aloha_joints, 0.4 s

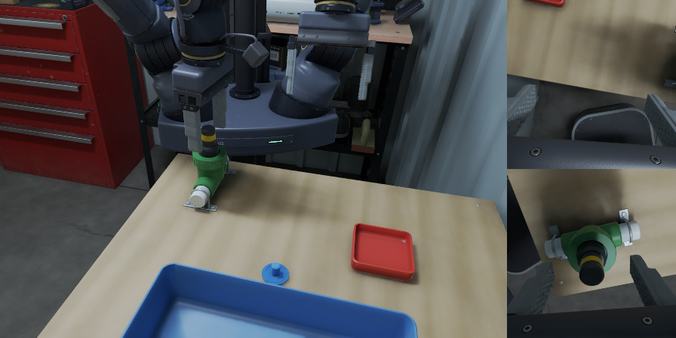R joints 10 33 48 94 -41 80 166, 443 -101 116, 0 0 -100, 88 -47 0, 76. L joints -1 6 31 112 -32 55 -149, 408 101 168, 37 -9 -93, -24 -97 0, 110. Torso joints 439. Camera 1014 -87 433, -82 9 -57, 10 99 2
[-0.023, 0.099, 0.542, 1.962, -0.561, 0.962, -2.599, 1.00, 0.182, 0.569, 0.833, 1.646, -0.710, 1.390, 2.904, 0.69, 0.439]

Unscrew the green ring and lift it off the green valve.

[-0.023, 0.099, 0.542, 1.963, -0.562, 0.961, -2.598, 1.00, 0.134, 0.591, 0.700, 1.722, -0.718, 1.243, 2.945, 0.69, 0.440]
